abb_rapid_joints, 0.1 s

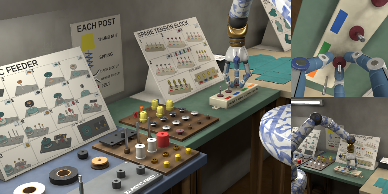R joints 28 47 -26 90 24 50 -48, 420 -372 52, -1 0 -100, 97 -26 -1, 23, tips 0 -20 147, 17 9 147, -17 9 147. Torso joints 520. Base. Camera -34 1266 582, 44 -84 -32, -89 -45 -4
MoveAbsJ [28.2,46.7,-26.0,89.6,24.2,49.8,-48.1], vmax, fine, tool0;
g_MoveTo 22.8;
Set_thumb [0.0,-20.2,146.9];
Set_index [16.7,8.6,147.2];
Set_middle [-16.9,9.2,147.0];
Set_torso [520.4];
Set_base [0.0,0.0,0.0];

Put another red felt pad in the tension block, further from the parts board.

MoveAbsJ [27.8,45.3,-26.5,89.3,23.5,51.4,-47.6], vmax, fine, tool0;
g_MoveTo 27.6;
Set_thumb [0.0,-23.2,146.9];
Set_index [18.7,10.6,147.2];
Set_middle [-19.9,11.2,147.0];
Set_base [0.2,-0.1,0.0];
